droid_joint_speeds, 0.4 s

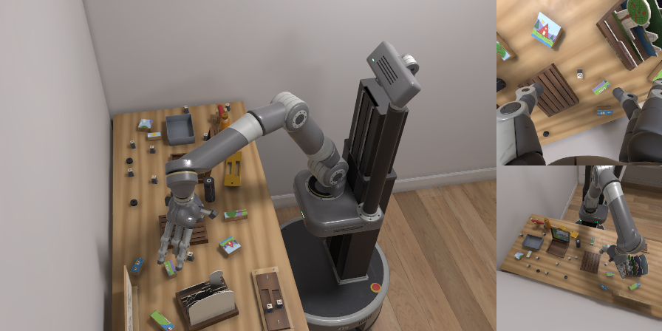R joints -17 25 11 75 -34 96 -59, 598 244 130, 0 0 -100, 54 84 0, 130, tips 0 -79 176, 30 125 157, 0 75 178, -30 124 157. Torso joints 513. Base. Camera 613 1255 1433, -14 -69 -71, -98 19 1

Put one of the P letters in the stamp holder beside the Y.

[-0.12, 0.00, -0.18, 0.05, 0.11, -0.07, 1.11, 0.33, 0.000, 0.019, 0.000, 0.000, 0.000, 0.000, 0.000, -0.039, 0.000, 0.000, 0.000, 0.000, 0.000, 0.000, 0.000, 0.000]
